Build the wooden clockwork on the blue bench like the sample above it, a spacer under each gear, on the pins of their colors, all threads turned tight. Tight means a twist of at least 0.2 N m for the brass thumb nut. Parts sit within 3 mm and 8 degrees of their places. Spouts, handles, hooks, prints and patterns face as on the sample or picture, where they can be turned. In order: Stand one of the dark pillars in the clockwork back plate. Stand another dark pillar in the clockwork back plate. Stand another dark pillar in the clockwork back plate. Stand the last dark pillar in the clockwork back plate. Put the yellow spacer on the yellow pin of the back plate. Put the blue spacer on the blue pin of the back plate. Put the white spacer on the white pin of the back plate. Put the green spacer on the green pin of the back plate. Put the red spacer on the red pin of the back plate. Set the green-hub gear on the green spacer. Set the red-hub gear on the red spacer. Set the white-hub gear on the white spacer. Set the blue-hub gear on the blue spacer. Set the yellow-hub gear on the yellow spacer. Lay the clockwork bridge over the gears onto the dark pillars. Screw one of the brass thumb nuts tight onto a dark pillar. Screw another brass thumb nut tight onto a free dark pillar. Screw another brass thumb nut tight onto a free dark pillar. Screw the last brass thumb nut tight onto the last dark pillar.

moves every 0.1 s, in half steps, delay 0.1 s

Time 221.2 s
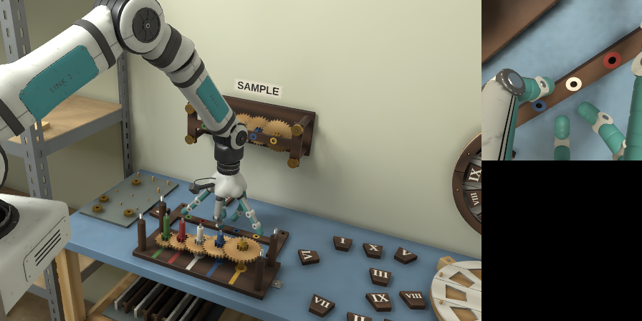C526 R500659500500600500539500592037t500474647i609465632m516521647r485521647l387463629e452525445

R498526496
R500520497
R498512499
hold
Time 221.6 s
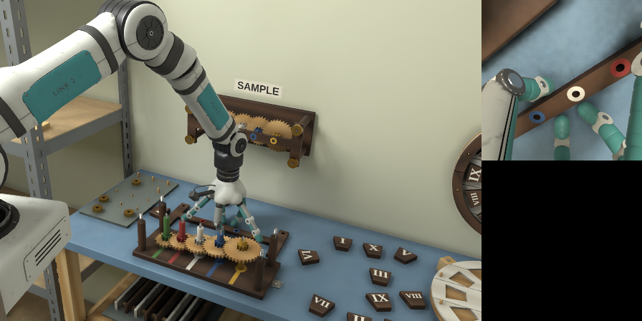C526 R500665500500600500539500592037t500474647i609465632m516521646r485521646l387463629e453528447

Rt500503500m498498500r502497500
Rt500505500m497497500r502496500
Rr502496500
Rt500505500m497496500r503496500
